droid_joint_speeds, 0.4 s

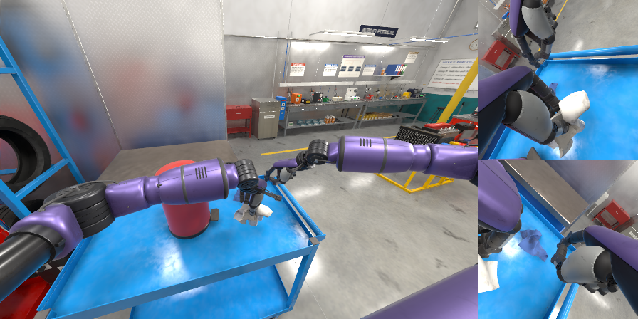R joints 95 68 -104 112 -117 50 -136, 757 -460 1150, 0 0 -100, 98 20 0, 0, tips 57 136 165, 51 193 212, 9 70 112, -17 65 103, -38 66 96. L joints 80 -4 -89 86 49 -72 54, 674 -264 1122, 1 9 -100, -78 62 5, 3, tips 26 -63 217, 36 -95 220, 6 -91 219, -22 -88 213, -48 -91 191. Torso joints 690. Camera 124 -25 1754, 84 -24 -49, -28 -96 0

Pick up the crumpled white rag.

[0.00, 0.00, 0.00, 0.00, 0.00, 0.00, 0.00, 1.00, 0.000, 0.000, 0.000, 0.000, 0.000, 0.000, 0.000, 0.000, 0.000, 0.000, 0.000, 0.000, 0.000, 0.000, 0.000, 0.30, -0.01, 0.16, -0.14, 0.40, -0.17, -0.44, 1.00, 0.000, 0.000, 0.000, 0.000, 0.000, 0.000, 0.000, 0.000, 0.000, 0.000, 0.000, 0.000, 0.000, 0.000, 0.000, 0.000]
